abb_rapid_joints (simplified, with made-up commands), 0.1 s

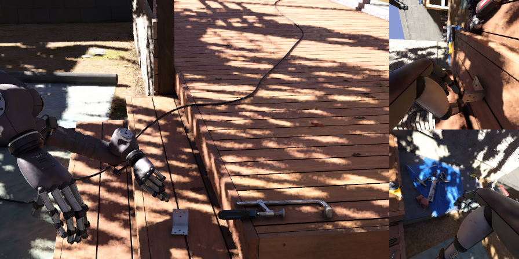R joints -65 57 -52 80 9 34 25, 674 59 395, 0 0 -100, 100 0 0, 114, tips 15 -24 137, 21 109 141, 4 109 141, -13 110 136, -28 111 118. L joints 118 89 82 71 151 -52 26, 362 746 98, 65 37 -66, -58 81 -12, 5, tips 15 -26 139, 15 -58 141, 7 -35 80, -9 -32 70, -22 -32 62. Torso joints 153. Camera 1505 -597 942, -57 75 -33, 79 61 1
T_ROB_R: MoveAbsJ [-65.3,56.8,-52.1,80.2,9.2,34.5,25.3], v10, fine, tool0;
T_ROB_R: g_MoveTo 114.2;
T_ROB_R: Set_thumb [15.1,-24.4,137.4];
T_ROB_R: Set_index [21.1,109.2,140.6];
T_ROB_R: Set_middle [3.9,109.5,140.5];
T_ROB_R: Set_ring [-12.6,110.0,135.9];
T_ROB_R: Set_little [-28.1,111.1,118.2];
T_ROB_L: MoveAbsJ [118.5,89.2,81.9,70.6,151.2,-51.8,26.2], v10, fine, tool0;
T_ROB_L: g_MoveTo 5.0;
T_ROB_L: Set_thumb [14.9,-26.3,139.2];
T_ROB_L: Set_index [14.8,-58.0,140.7];
T_ROB_L: Set_middle [6.9,-34.6,79.6];
T_ROB_L: Set_ring [-8.7,-31.9,70.3];
T_ROB_L: Set_little [-22.3,-31.9,62.2];
Set_torso [152.6];

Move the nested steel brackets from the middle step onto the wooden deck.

T_ROB_L: MoveAbsJ [117.5,89.4,82.1,69.7,151.0,-51.7,26.3], v40, fine, tool0;
T_ROB_L: g_MoveTo 4.4;
T_ROB_L: Set_thumb [14.9,-25.8,139.2];
T_ROB_L: Set_index [14.7,-57.5,140.6];
T_ROB_L: Set_middle [6.8,-34.8,79.9];
T_ROB_L: Set_ring [-8.7,-31.9,70.0];
T_ROB_L: Set_little [-22.4,-31.6,62.0];
